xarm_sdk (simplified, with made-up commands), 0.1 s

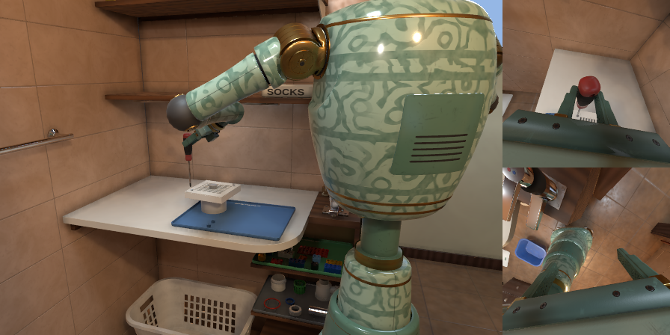R 239 -169 201, 0 0 -100, 21 -98 0, 110. L 485 483 276, 49 65 -58, 80 -60 0, 33. Base. Camera -780 511 514, 95 -19 -26, -20 -98 0
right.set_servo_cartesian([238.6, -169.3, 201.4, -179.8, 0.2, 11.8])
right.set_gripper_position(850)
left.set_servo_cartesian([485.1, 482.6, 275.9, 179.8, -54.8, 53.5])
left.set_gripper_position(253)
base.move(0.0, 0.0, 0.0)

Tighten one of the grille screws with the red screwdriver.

right.set_servo_cartesian([238.5, -169.3, 201.4, -179.8, 0.2, 11.8])
left.set_servo_cartesian([484.2, 481.8, 276.1, 179.8, -54.8, 53.5])
left.set_gripper_position(0)
base.move(-0.1, 0.0, 0.0)
